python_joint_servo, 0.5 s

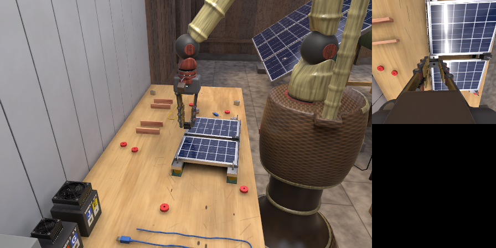R joints -33 3 49 90 0 38 114, 454 275 113, 0 0 -100, -99 -16 0, 26. Torso joints 188. Base. Camera 136 1117 584, 32 -82 -47, -93 -36 -1
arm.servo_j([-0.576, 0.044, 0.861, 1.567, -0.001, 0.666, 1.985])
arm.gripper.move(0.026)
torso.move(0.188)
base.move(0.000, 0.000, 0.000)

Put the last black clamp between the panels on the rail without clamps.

arm.servo_j([-0.577, 0.059, 0.870, 1.562, -0.001, 0.647, 1.986])
arm.gripper.move(0.014)
